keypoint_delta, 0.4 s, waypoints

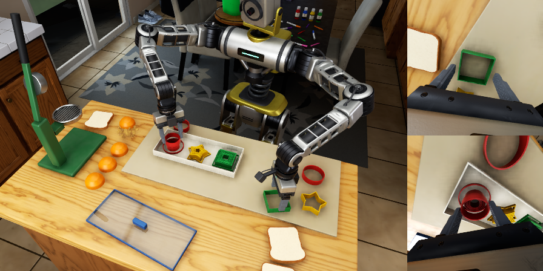R -131 838 859, 7 99 -16, 91 0 42, 62. L 246 850 588, 1 100 0, -7 0 100, 86. Base. Camera 1843, 0 69 72, 100 1 0

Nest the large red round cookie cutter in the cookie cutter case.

R500515499510500505490500496 L500515499499499501499500501 B500500500
